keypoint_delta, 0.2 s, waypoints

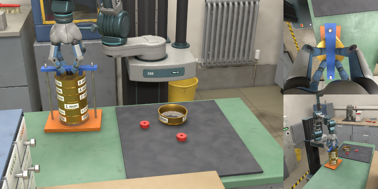R -255 480 1180, 0 100 0, -67 0 -74, 39, tips 0 -30 156, 29 0 156, 0 29 157, -29 0 157. Base. Camera 707, 0 45 89, 100 0 0

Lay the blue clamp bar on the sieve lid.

R500500500497500496503500503t500499500i502500500m500502500r499500500 B500500500
